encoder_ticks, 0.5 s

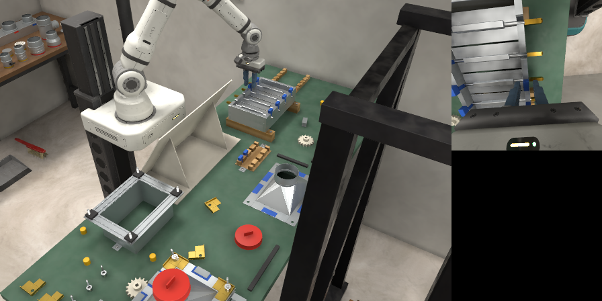R joints -53 26 111 -1 43 142, 355 393 128, 1 0 -100, -100 -4 -1, 26. Torso joints 532. Base. Camera 1162 -929 1051, -44 63 -64, 82 57 -1
1441,2345,3307,2041,2538,3660,26,532,0,0,2048

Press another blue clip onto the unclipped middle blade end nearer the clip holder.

1453,2318,3289,2044,2589,3645,26,532,0,0,2048
